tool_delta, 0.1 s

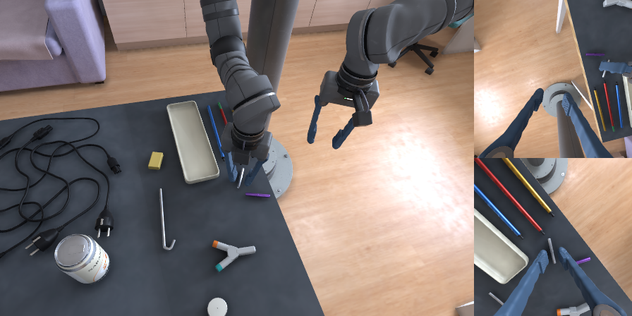R 54 587 377, 0 100 0, 97 0 -25, 22. L 239 476 422, 0 100 0, -98 0 22, 42. Camera 608, 6 80 59, 100 -8 0

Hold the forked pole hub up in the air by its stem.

R474510465499500522524 L500500500
